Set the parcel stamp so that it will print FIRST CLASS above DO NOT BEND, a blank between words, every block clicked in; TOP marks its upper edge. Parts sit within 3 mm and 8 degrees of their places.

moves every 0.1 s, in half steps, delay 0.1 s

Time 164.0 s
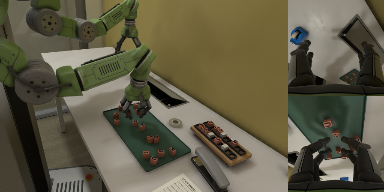C529 R499612418493597522405500470026t518479647i518521647m482521647r482479647e436558367 L484586537500600500595500470127t518574647i518426647m482426647r482574647e434548484

R498500498500500500500
R498500498
hold
R498500500
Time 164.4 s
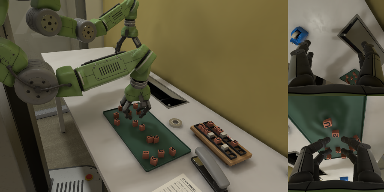C529 R499612419493597523405500470026t518479647i518521647m482521647r482479647e436558367 L484586537500600500595500470127t518574647i518426647m482426647r482574647e434548484

R498512500
R500526498
R500528498
R498522498t500503500i500497500m500497500r500503500
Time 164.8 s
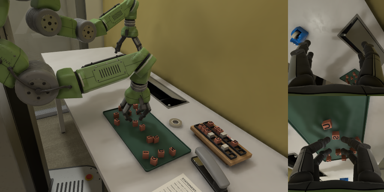C529 R499616419493597523405500470026t518479647i518521647m482521647r482479647e436559367 L484586537500600500595500470127t518574647i518426647m482426647r482574647e434548484

R498512500t500505500i500495500m500495500r500506500
R498504500t500505500i500495500m500495500
Ri500498500m500498500r500502500
R498500498t500504498i500494498m500495498r500505498
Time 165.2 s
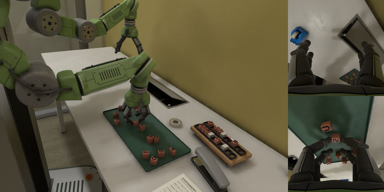C529 R499618419493597523405500470018t518483647i518517647m482516647r482484647e436560367 L484586537500600500595500470127t518574647i518426647m482426647r482574647e434548484

Rt500507497i500489496m500490496r500510496
hold
hold
Rt500507498
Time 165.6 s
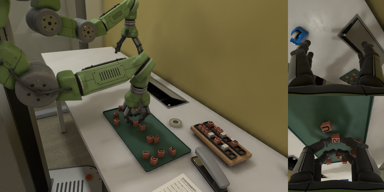C529 R499618419493597523405500470016t518484646i518516646m482508643r482493643e436560367 L484586537500600500595500470127t518574647i518426647m482426647r482574647e434548484

R498494498m500499500
R498488498
R498478500
R500466500
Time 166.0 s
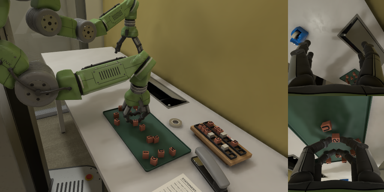C529 R499617418493597523405500470016t518484646i518516646m482508643r482493643e435560367 L484586537500600500595500470127t518574647i518426647m482426647r482574647e434548484

R502456498500502500500
R508446499500508500500
R518446498500520500500
R531456498500534500500
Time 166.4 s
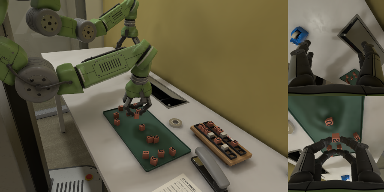C529 R500607419494597523403501474016t518484646i518516646m482508643r482493643e436557368 L484586537500600500595500470127t518574647i518426647m482426647r482574647e434548484

R545472497500550500500
R559484497500564500500
R569492494500576500500
R578496491500584500500
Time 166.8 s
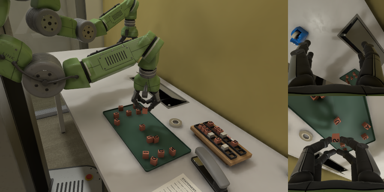C529 R511602418503597524401500514016t518484646i518516646m482508643r482493643e440554370 L484586537500600500595500470127t518574647i518426647m482426647r482574647e434548484

R582500490500588498500
R582500488500590498500
R580498488500590498500
R578498488500590498500
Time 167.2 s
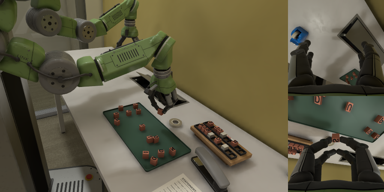C529 R529602416516597517429499571016t518484646i518516646m482508643r482493643e448553373 L484586537500600500595500470127t518574647i518426647m482426647r482574647e434548484

R576498487500590498500
R576500485498592498500
R574500485498590498500
R572498485498590498500
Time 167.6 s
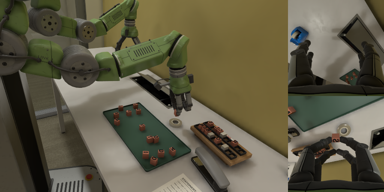C529 R546602414523597503488500599016t518484646i518516646m482508643r482493643e460550379 L484586537500600500595500470127t518574647i518426647m482426647r482574647e434548484

R570500485500590498500
R570502485500592498500
R566504486500588498500
R560502487500582498500
